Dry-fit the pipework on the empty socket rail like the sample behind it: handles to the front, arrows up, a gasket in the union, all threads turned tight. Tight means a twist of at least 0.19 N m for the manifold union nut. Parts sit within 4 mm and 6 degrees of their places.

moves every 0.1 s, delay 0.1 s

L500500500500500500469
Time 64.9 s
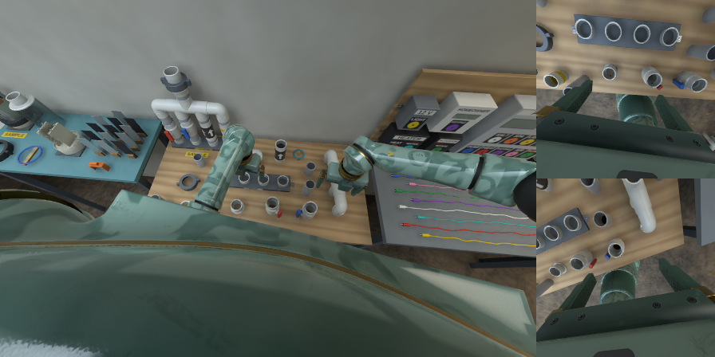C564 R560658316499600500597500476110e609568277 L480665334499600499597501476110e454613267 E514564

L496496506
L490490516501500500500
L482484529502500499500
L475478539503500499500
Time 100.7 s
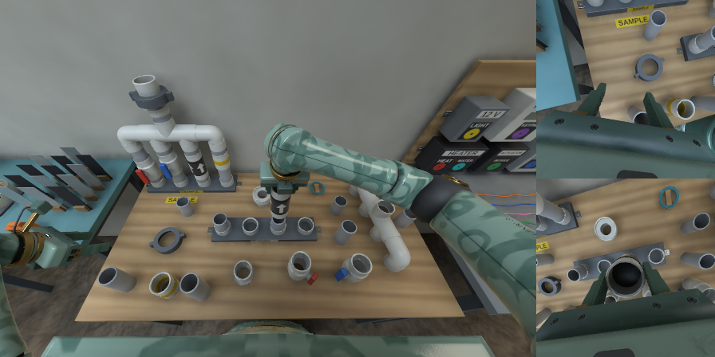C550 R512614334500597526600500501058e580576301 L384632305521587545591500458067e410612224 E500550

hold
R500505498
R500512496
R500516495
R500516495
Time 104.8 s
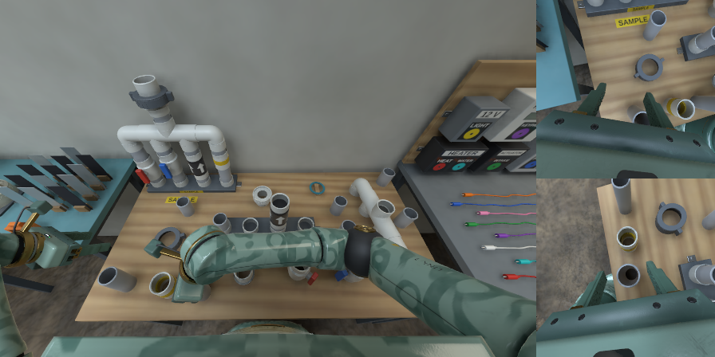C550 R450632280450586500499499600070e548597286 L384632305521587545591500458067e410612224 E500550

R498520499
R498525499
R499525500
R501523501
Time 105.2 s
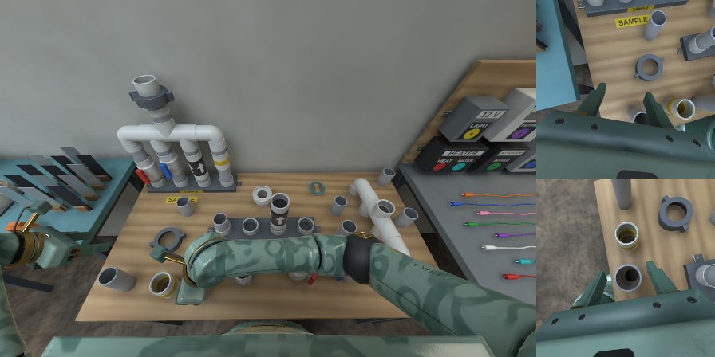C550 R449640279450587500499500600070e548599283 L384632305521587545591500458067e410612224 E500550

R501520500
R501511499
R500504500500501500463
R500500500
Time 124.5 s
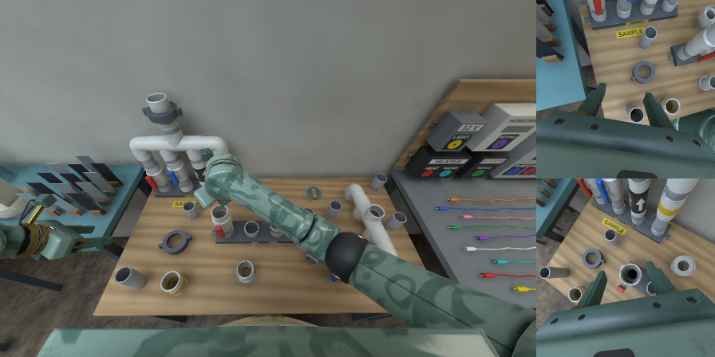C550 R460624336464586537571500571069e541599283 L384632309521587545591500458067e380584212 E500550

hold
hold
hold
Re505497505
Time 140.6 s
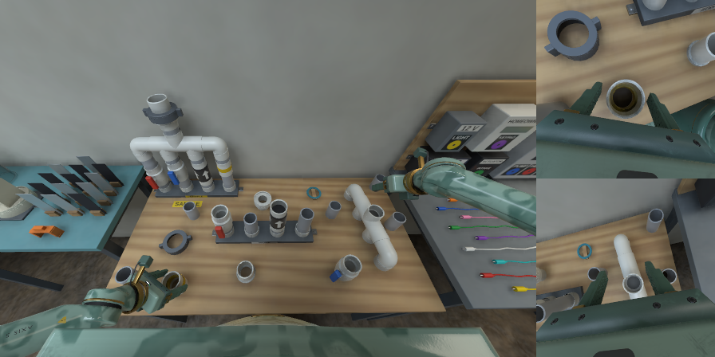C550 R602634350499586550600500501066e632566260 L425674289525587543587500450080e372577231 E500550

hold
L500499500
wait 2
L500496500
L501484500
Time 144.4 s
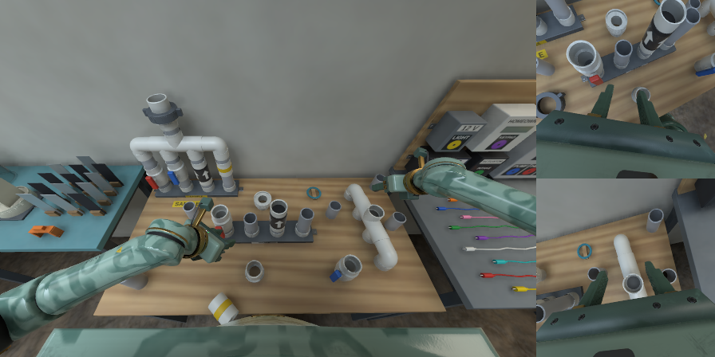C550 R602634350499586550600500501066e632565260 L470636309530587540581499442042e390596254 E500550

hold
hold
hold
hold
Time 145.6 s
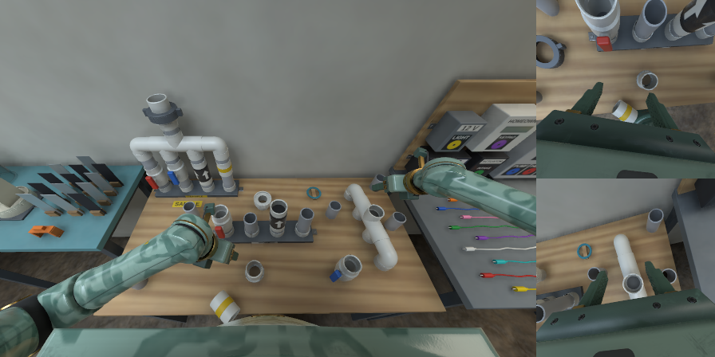C550 R602634350499586550600500501066e631565260 L467645299505599516597499478077e401604257 E500550

L495521473472470500500
L496520473473470497500
L498519473473470494500
L499517474474470491500
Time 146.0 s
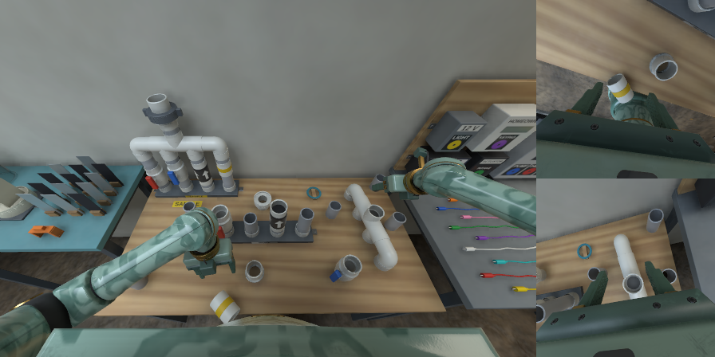C550 R602634350499586550600500501066e631565260 L464653288506598479598499521077e403605257 E500550

L500517475475471488500
L500516478478473487500
L500514482482475487500e495503469
L501513487488482489500
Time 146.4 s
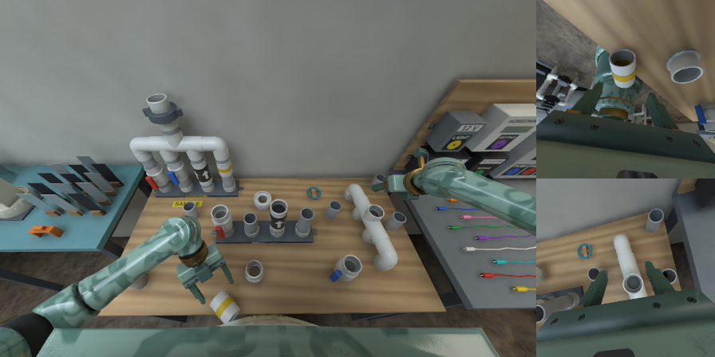C550 R602634350499586550600500501066e632565260 L464661278535582454580500560077e399605248 E500550

L501512492493488492500
L501508496
hold
L500500500500500500500
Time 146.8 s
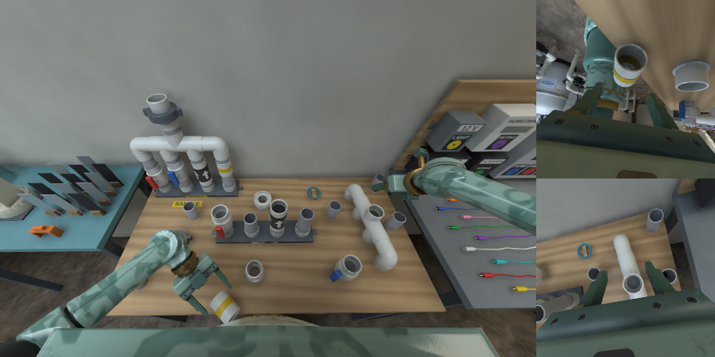C550 R602634350499586550600500501066e632565260 L465665274553571453566500575077e400606240 E500550

hold
hold
L499508499
L498518499
L498522498
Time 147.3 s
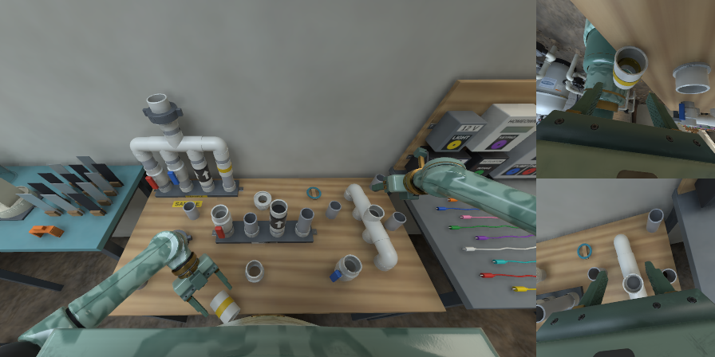C550 R602634350499586550600500501066e632565260 L464668274553571453566500575077e400607240 E500550

L498522499
L499521499
L500520500
L500518500e512506499
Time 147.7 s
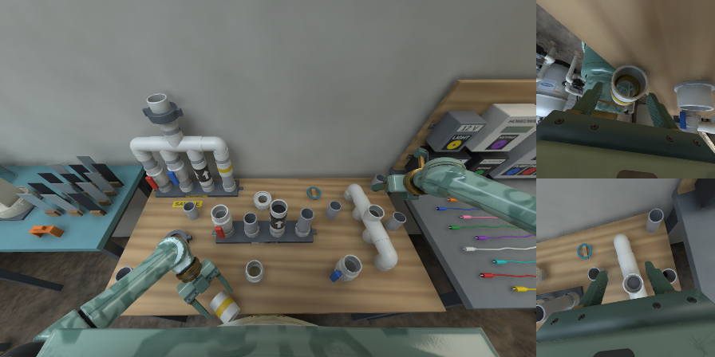C550 R602634350499586550600500501066e632565260 L464677273553570453566500575077e404609240 E500550

L500515500
L499509499
L500503500501500501465
hold
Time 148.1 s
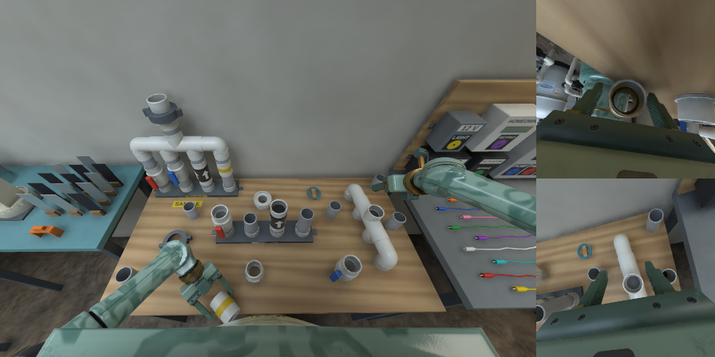C550 R602634350499586550600500501066e631565260 L464682273553570453566500575077e408611240 E500550

L500500500500500500500
hold
hold
hold
L500497500
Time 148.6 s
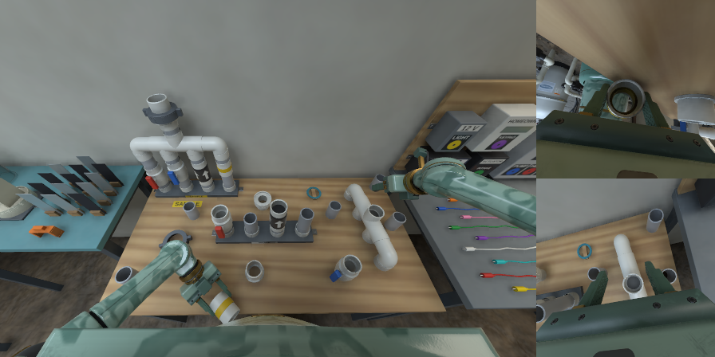C550 R602634350499586550600500501066e631565260 L464682273553571453566500575056e408611240 E500550

L500485500
L503472502502502502500
L513464511506508506500
L523461521511514511500e505499528
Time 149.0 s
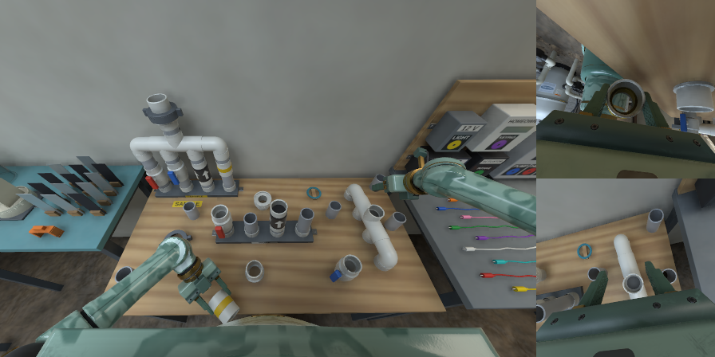C550 R602634350499586550600500501066e632566260 L465675274550573454568500573056e405610240 E500550

L531460529516519514500
L535460532519521514500
L536459534521522513500
L535460534522521511500
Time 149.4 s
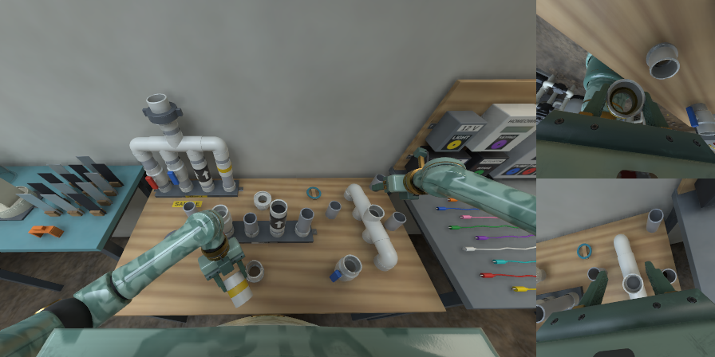C550 R602634350499587550600500501066e631565260 L478658286522591464586500552056e410609256 E500550

L536459535523521509500e538489548
L538458536523521508500e541486544
L539457536524521506500
L540457536525521504500e536476539
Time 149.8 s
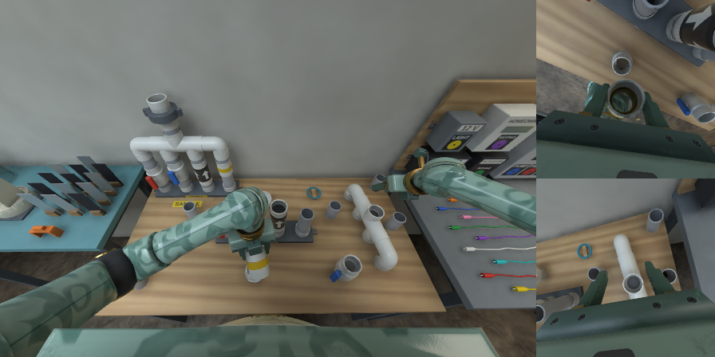C550 R602634350499586550600500500066e631565260 L493641302501600493597500523056e426604277 E500550

L540457536525521501500e532474534
L541457536525521500500
L543462537526522497500
L546470537526523495500
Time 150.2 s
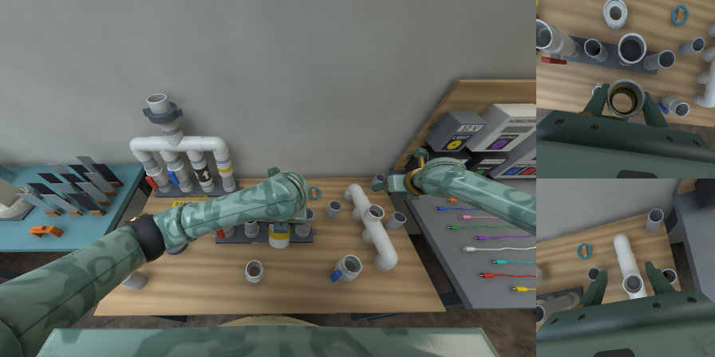C550 R602634350499586550600500500066e631565260 L511623317502596529600500491056e440594291 E500550

L549483539527524492500
L550496539528524490500
L540514530522520491500
L528526520515514493500
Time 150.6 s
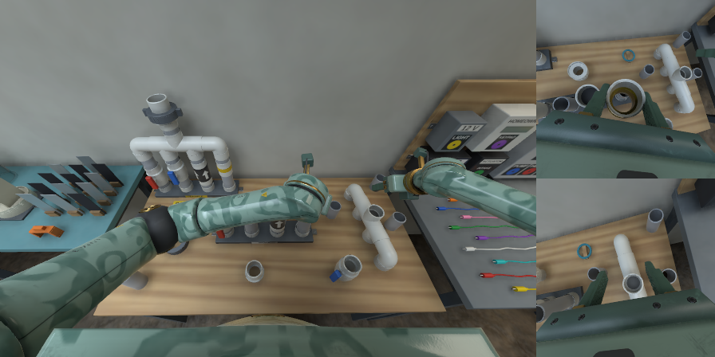C550 R602634350499587550600500501066e631565260 L531619334526577558591500459056e447590294 E500550

L513530509507508495500
L503527502
L499518499
hold
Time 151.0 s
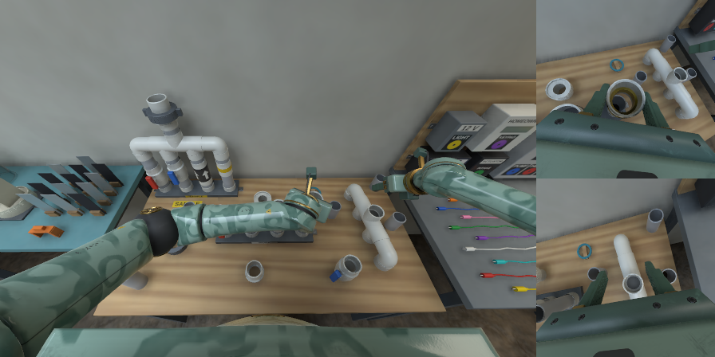C550 R602634350499586550600500501066e631565260 L536630337535570562587500450056e446591293 E500550

hold
hold
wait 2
L498506502e498498502
L497512505
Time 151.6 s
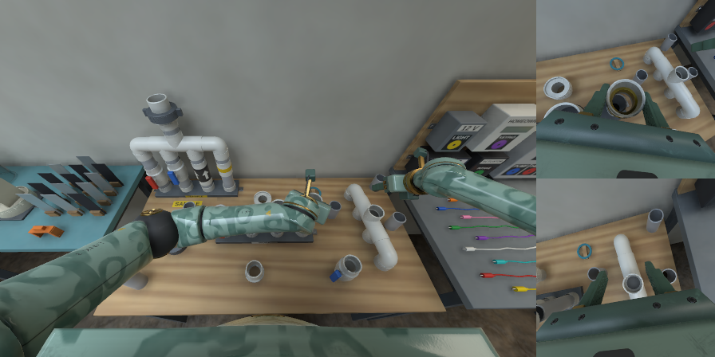C550 R602634350499586550600500501066e631565260 L536631337535571561587500450056e446592293 E500550

L497515504501500500500
L498515501
L499515499
L500514499
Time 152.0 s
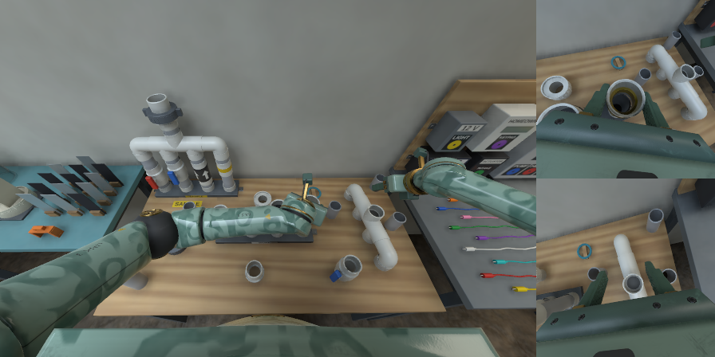C550 R602634350499587550600500501066e631565260 L535636339535570562587500451056e445593292 E500550

L500513499
L500512499
L500507499
L500503499
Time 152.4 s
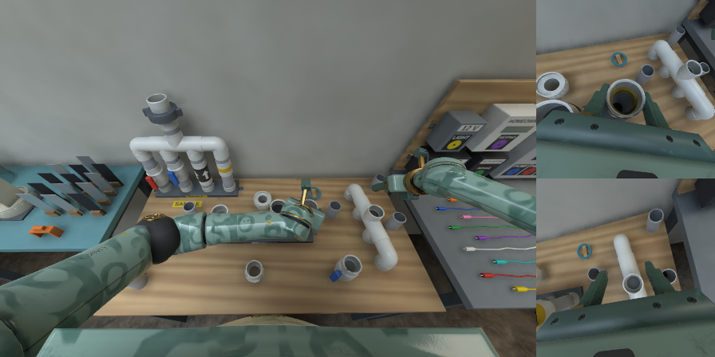C550 R602634350499586550600500501066e631565260 L535642339535570562587500451056e446594291 E500550

hold
hold
L500502500499500500519
hold
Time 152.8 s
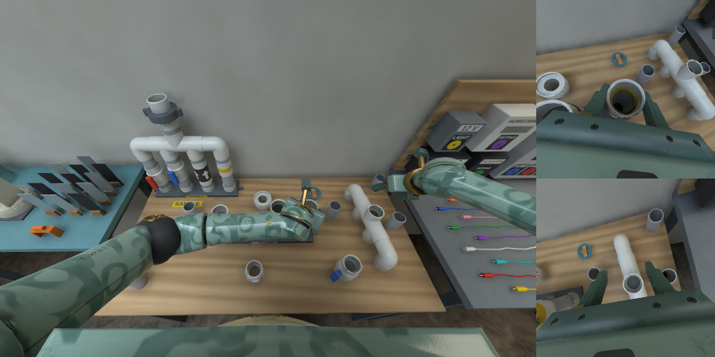C550 R602634350499586550600500501066e632566260 L535642339535570562587500450056e446594291 E500550

L500501500
L499495500
L499484499e497495505
L499473500e496491508
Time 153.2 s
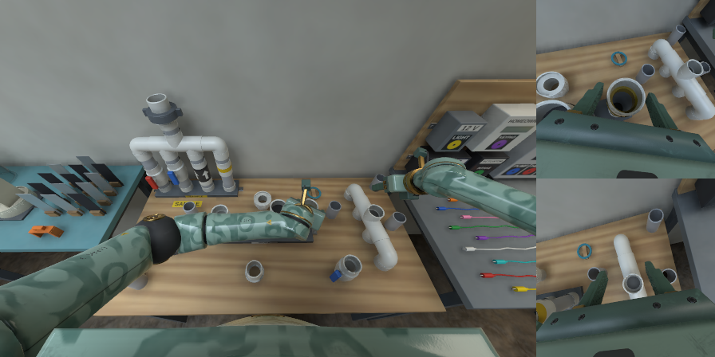C550 R602634350499586550600500501066e631565260 L535642339535571562587500450075e446594291 E500550

L496464503499500500500e494488511
L491462507497501502523
L480470515494504504500
L470482523491506506500
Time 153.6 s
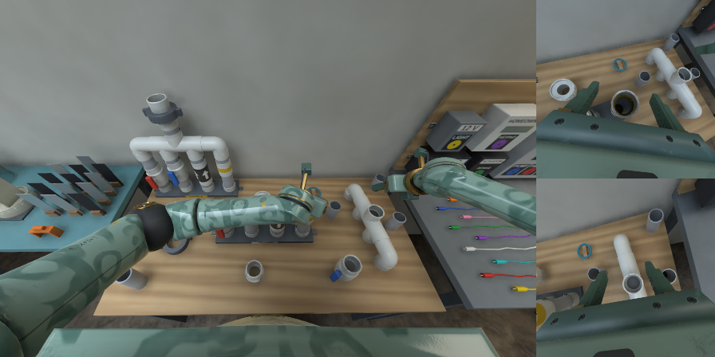C550 R602634350499586550600501501066e631565260 L533627341535573559586500449098e443590295 E500550

L461492531488507508500
L457497534486508510500
L455498536486509511500
L455497535486509511500
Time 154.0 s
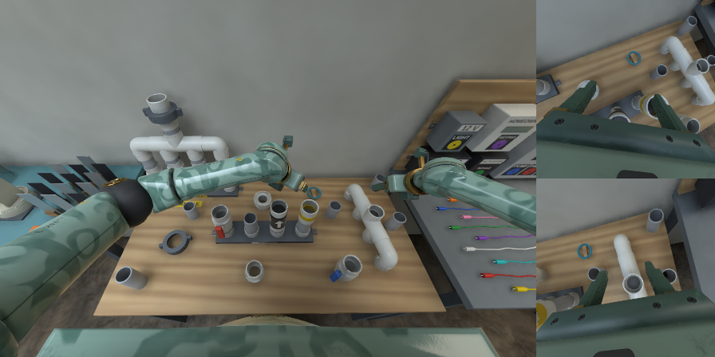C550 R602634350499586550600500501066e632565260 L516624354531586541580500440098e434579302 E500550

L457496532488508511500
L461497528489507510500
L470498522492505508500
L479498515495504506500
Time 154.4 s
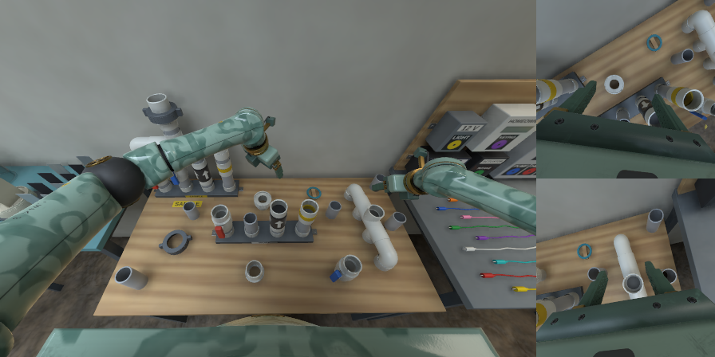C550 R602634350499586550600500501066e632565260 L499622367521595522573500432098e433569306 E500550

L489499507497502503500
hold
hold
hold
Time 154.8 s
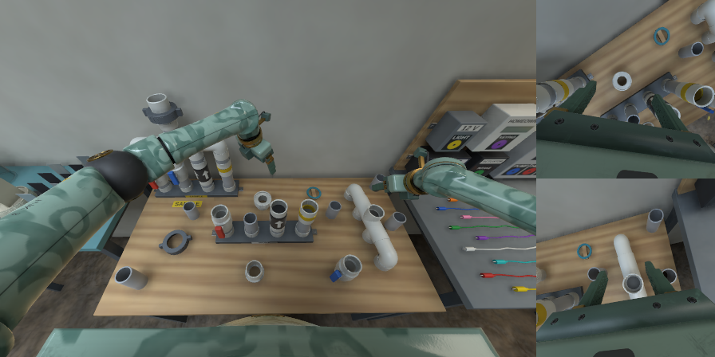C550 R602634350499586550600500501066e632565260 L495622369519597518571499430098e435567308 E500550

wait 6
L500501500
R500499500e501502500 L500504500e500507500
Re502503500 L500507499e500512500
R500499499e503505499 L500509499e499514500
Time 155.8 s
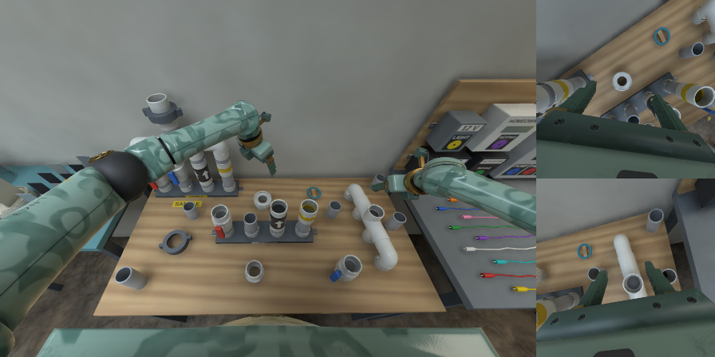C550 R602633350499586550600500501066e632565260 L495622369519597518571499430098e435567308 E500550

R500498499e503505499 L500510500e499514501
Re504507499 L500513500e499517502
R500498500e504508500 L499515500e498519502
Re504509500 L499516500e498521502
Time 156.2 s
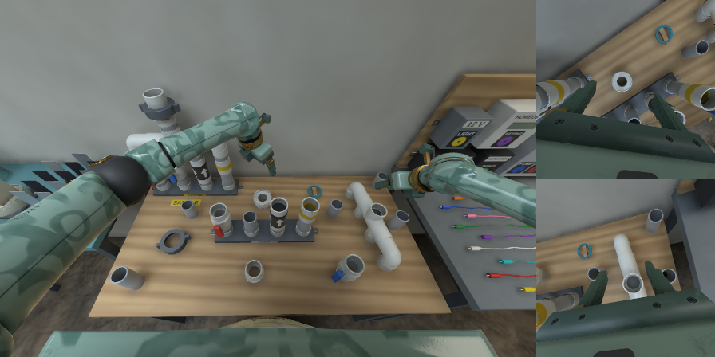C550 R602628349499586550600500500066e633563259 L495623368519597518571499430098e435569307 E500550

Re504509500 L500518500e498523502
Re504510500 L500520499e498524503
Re504511500 L500521499e497525503
Re504511500 L500521500e497525503
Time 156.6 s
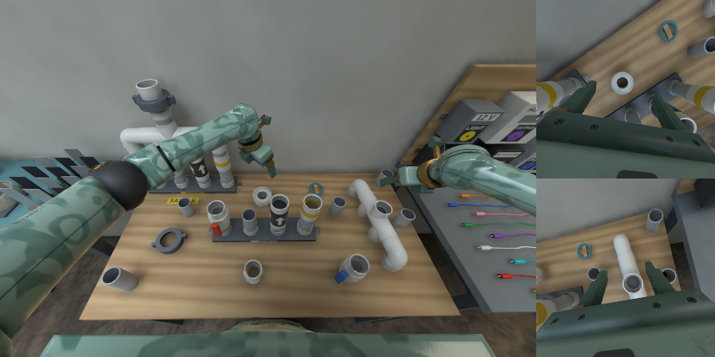C550 R602621347499586550600500501066e635559256 L495623366518597518571500430098e434571305 E500550

Re504511500 L500522500e497525504
Re504511500 L500522500e497525504
Re504512500 L500523499e497526504
Re503512500 L500523499e497526504
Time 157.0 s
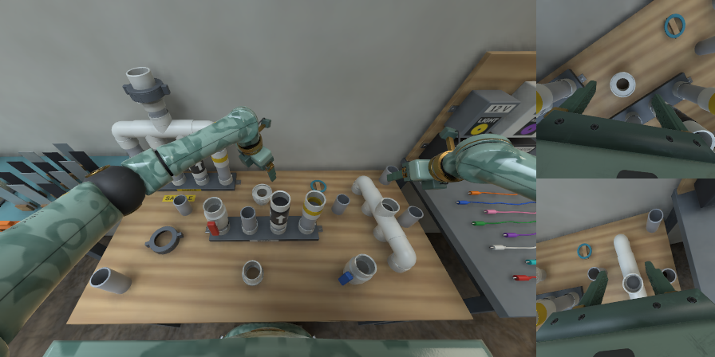C550 R602612343500586550600500500066e636555253 L495623363519597518571500430098e432572304 E500550

Re503512500 L500522499e497525504
Re503512500 L499520500e497524504
Re503512500 L499518500e496523505
Re503513501 L500518500e496523506
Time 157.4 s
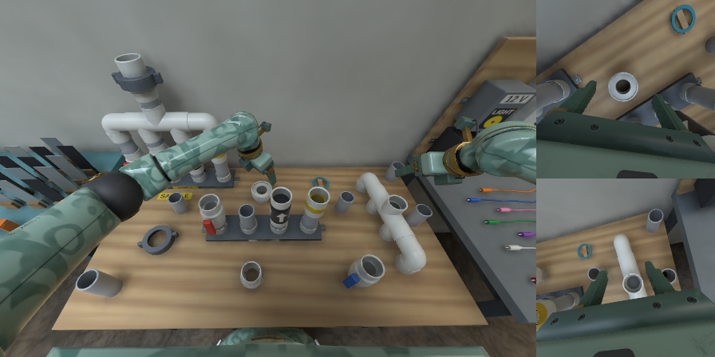C550 R602603340500586550600500500066e638551250 L495624359518597518571500430098e431574302 E500550

Re502513501 L501517499e496522507
R500500499e502513501 L500516499e495522507
R500500499e502511501 L499513500e496519506
Re501509501 L499511500e497515504
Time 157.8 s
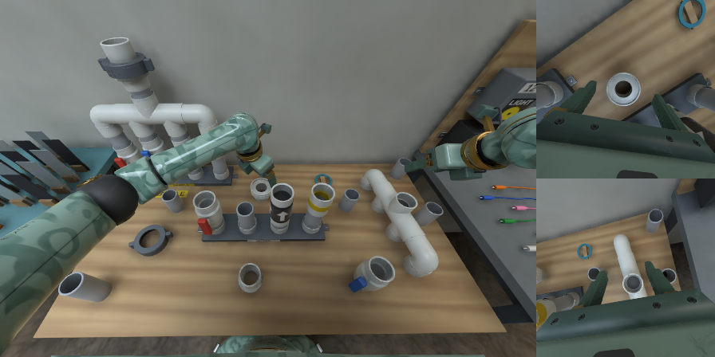C550 R602594336500586550600500500066e639547246 L495623355518597518571500430098e429575300 E500550

Re501507501 L500509500e498511503
L500507499e499508502
R500501500 L500505499e499506502
hold
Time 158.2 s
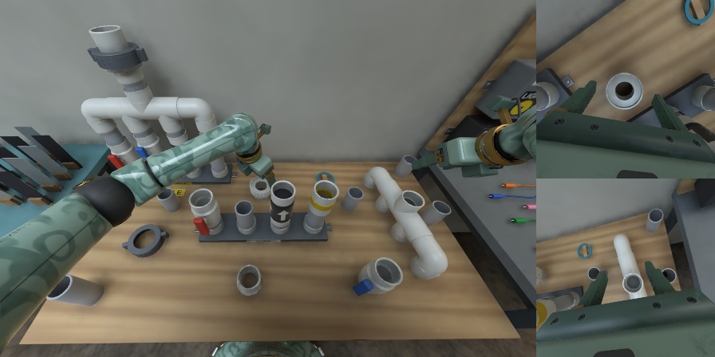C550 R602589334500586550600500500066e639545244 L495622353518597518571500430098e428575299 E500550

hold
L500499500
hold
hold
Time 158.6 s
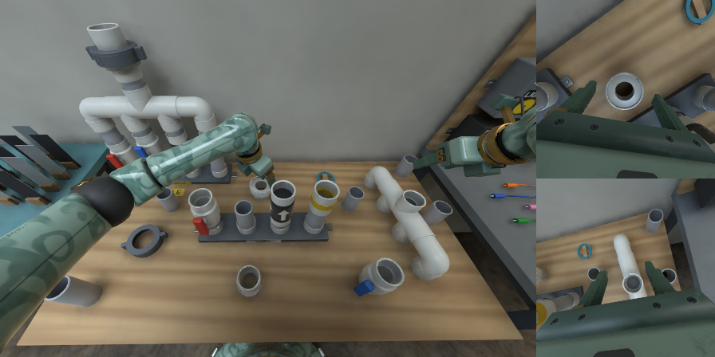C550 R602588333500586550600500500066e639545244 L495621353518597518571500430098e428575299 E500550

L500508499
L500516498
L500521498
L500522499
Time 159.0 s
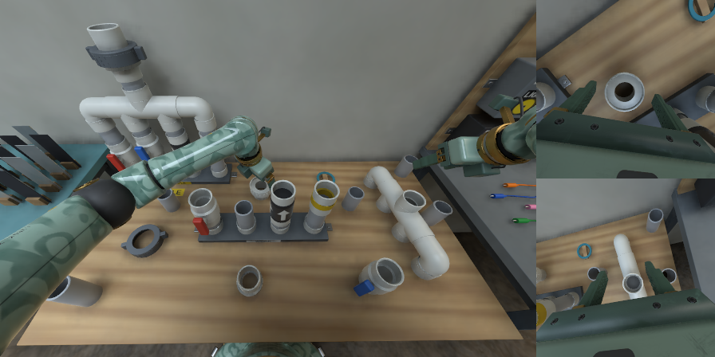C550 R602588333500586550600500500066e639545244 L495624352518597518571500430098e428576299 E500550

L500520500
L500516500
L500509499
L500503499500499500463
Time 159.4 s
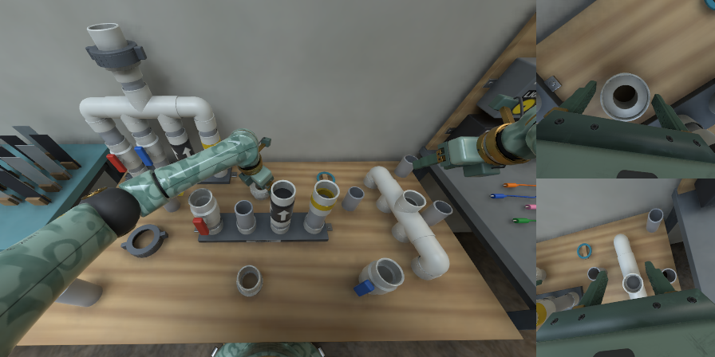C550 R602588333500586550600500500066e639545244 L495633352518597518571500430098e429580297 E500550

hold
L500500500500500500500
hold
hold
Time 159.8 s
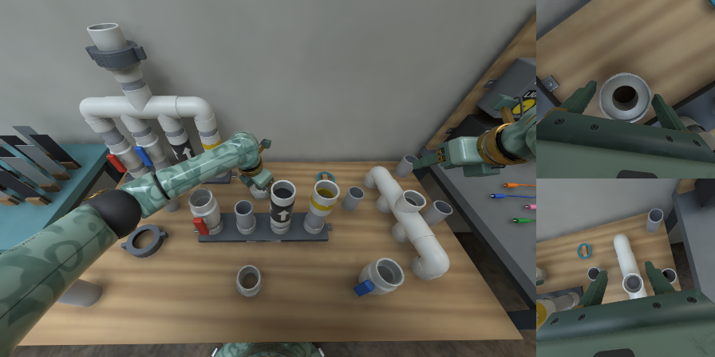C550 R602588333500586550600500500066e639545244 L495634352518597518571500430086e430580297 E500550

hold
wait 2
L500497499
L499485499
R500499499 L499470500
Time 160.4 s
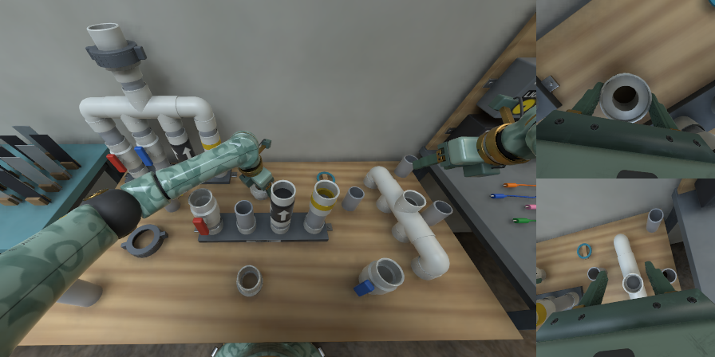C550 R602588333500586550600500500066e639545244 L495633352518597518571500430075e430580297 E500550

L500455500
L501446498500501500500
L502441493500502500500
L504439488500504500500
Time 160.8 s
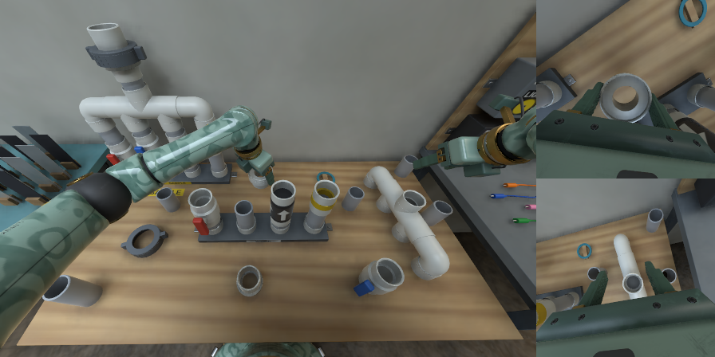C550 R602588333500586550600500500066e639545244 L495614352519597518571500429075e427573300 E500550

L505439484500505500500
L506440482499505500500
L508446479499506501500
L510455474500508501500
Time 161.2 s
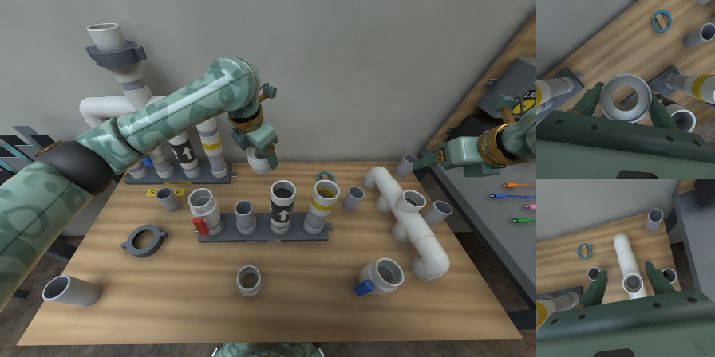C550 R602588333500586550600500500066e639545244 L498589345520596517566500425075e425559305 E500550

L514472463500512500500
L517487452499515500500
L521496444499517500500e506499501
L523498440499518500500e511501502
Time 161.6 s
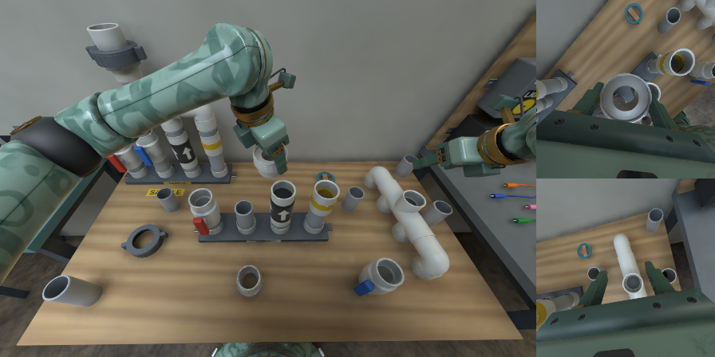C550 R602588333500586550600500500066e639545244 L504579329522597514552500414075e425550306 E500550

L523499438499519500500e515501503
L522500438500519500500e519499503
L521501441499518500500e522499503
L520504446499517500500e524502502
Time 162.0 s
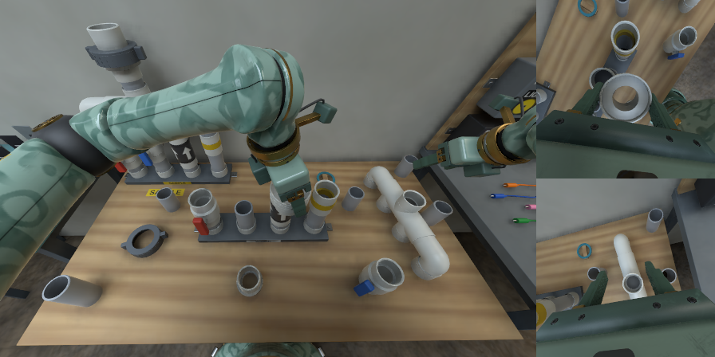C550 R602588333500586550600500500066e639545244 L513579304525597508527501404075e431550307 E500550

L516517456499514500500e522514499
L512531466500510500500e516528496
L509544475500507499500
L507553481500506499500
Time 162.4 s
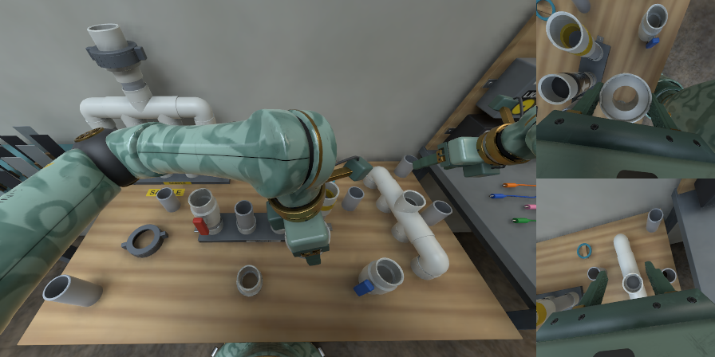C550 R602588333500587550600500500066e639545244 L520589288525597503510500400075e440555307 E500550

L506557484499505499500e502554481
L505557485500504499500e500554477
L504556488500503500500e497549474
L503553492500502500500
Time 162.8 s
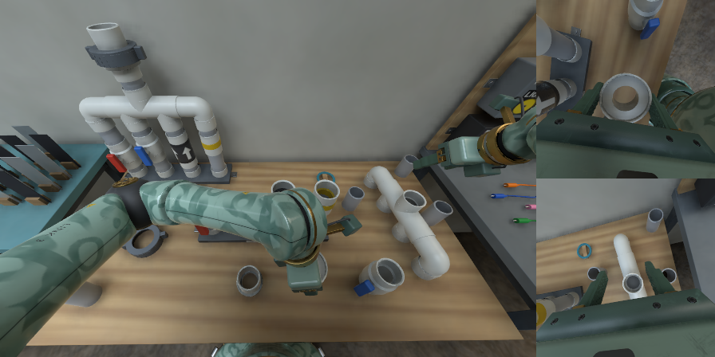C550 R602588333500586550600500500066e639545244 L522613281526597500503500400075e441576300 E500550

L502544496
L501535498501501500500
L500525500
L499517500
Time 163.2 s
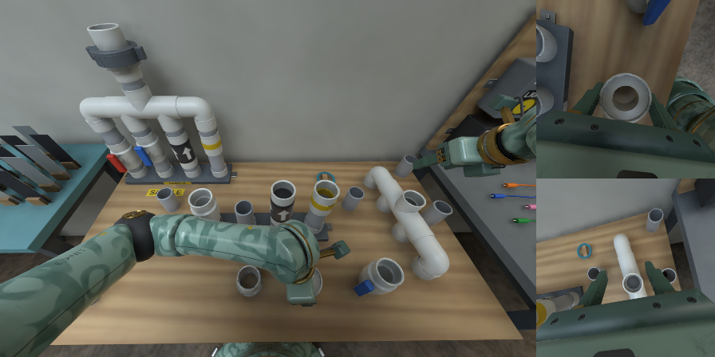C550 R602588333500586550600500500066e639545244 L523631279525597500500500400075e439590290 E500550

L499508500
hold
hold
L500499500500500500519
L500498500
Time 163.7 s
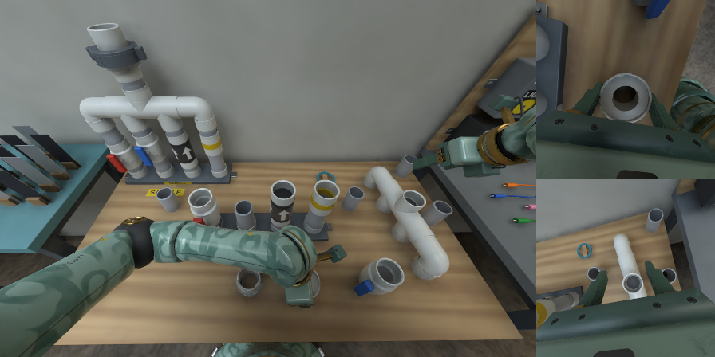C550 R602588333500586550600500500066e639545244 L523634279526597500501500400075e439593288 E500550

L500497499
R501500501500500500504 L500495499
R506505510500502500500 L500485499
R513511521500504500500 L499472500
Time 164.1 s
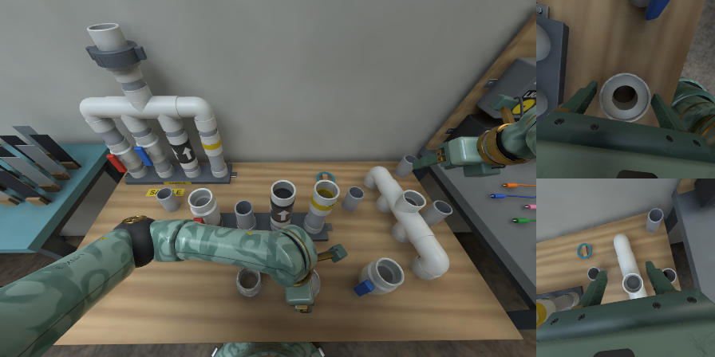C550 R602588334500586550600500500070e639545244 L523633279526597500501500400094e439592289 E500550

R522519533500505500500 L495463503500498500500e501479516
R528523541500507500500 L488459506500496500500e494475518
R530525545500508500500 L474463513500492500500
R530525545500508499500 L461470520499488500500
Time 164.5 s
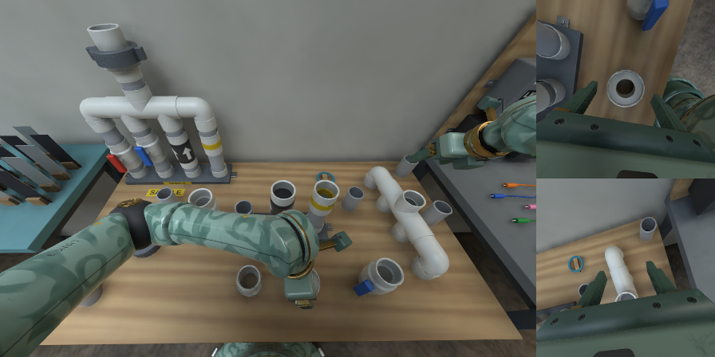C550 R611596346503587550600501493070e636552253 L521619280526597501504500400094e438584295 E500550

R530525546501508499500 L453472525499485500500
R530524546501508499500 L451472526499484501500e450472503
R528522542501507499500 L451472526500484501500e451473497
R526520537501507499500 L450473526500484501500
